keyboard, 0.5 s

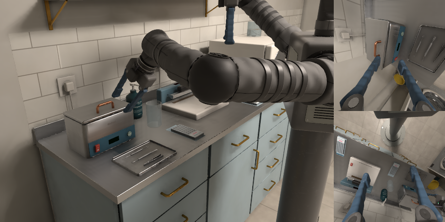R 234 132 1083, 0 100 0, -15 0 -99, 124. L -162 316 912, -54 79 30, 59 60 -54, 56. Camera 1410, -1 37 93, 100 2 0

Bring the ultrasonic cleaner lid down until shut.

esc
